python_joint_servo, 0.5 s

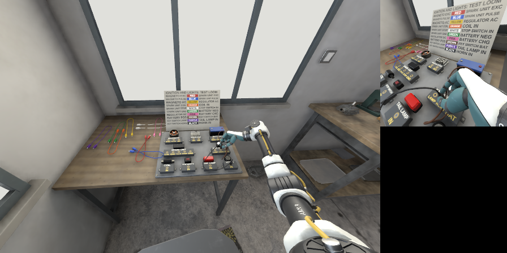R joints 33 36 64 82 -79 -11, 544 -342 80, -14 68 -72, 98 19 -2, 0, tips 15 35 123, 16 58 124, 7 44 70, -10 40 62, -21 39 57. Torso joints 372. Base. Camera 92 -10 666, 74 -20 -64, -25 -97 1
arm.servo_j([0.568, 0.636, 1.117, 1.430, -1.378, -0.196])
arm.gripper.move(0.000)
arm.move_thumb(0.015, 0.035, 0.123)
arm.move_index(0.016, 0.058, 0.124)
arm.move_middle(0.007, 0.044, 0.070)
arm.move_ring(-0.010, 0.040, 0.062)
arm.move_little(-0.021, 0.039, 0.057)
torso.move(0.372)
base.move(0.000, 0.000, 0.000)

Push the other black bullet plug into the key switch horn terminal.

arm.servo_j([0.566, 0.638, 1.124, 1.431, -1.380, -0.189])
arm.gripper.move(0.004)
arm.move_thumb(0.015, 0.032, 0.124)
arm.move_index(0.015, 0.061, 0.125)
arm.move_ring(-0.010, 0.041, 0.063)
arm.move_little(-0.021, 0.040, 0.057)
